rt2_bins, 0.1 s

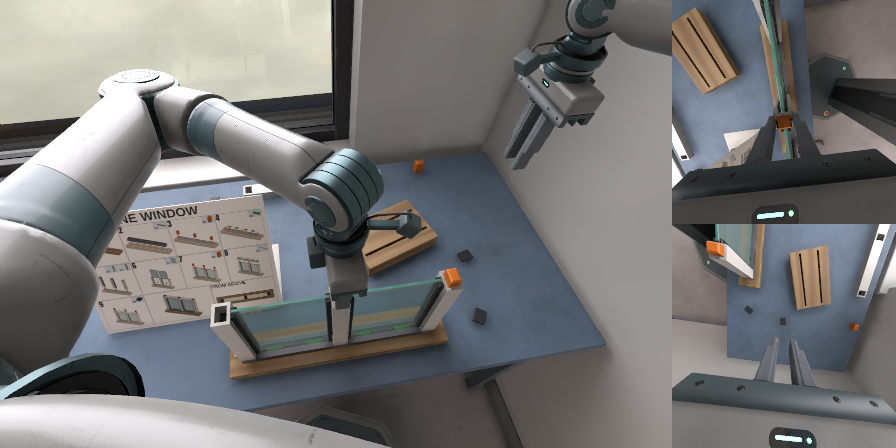R 658 -198 377, 0 0 -100, 92 39 0, 20. L 359 67 280, 0 0 -100, -92 -39 0, 31. Base. Head 14 54. Camera 128 17 805, 57 14 -81, 24 -97 0

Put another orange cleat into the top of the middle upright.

0 128 128 128 128 128 128 216 128 128 128 128 128 128 177 128 128 128 128 128
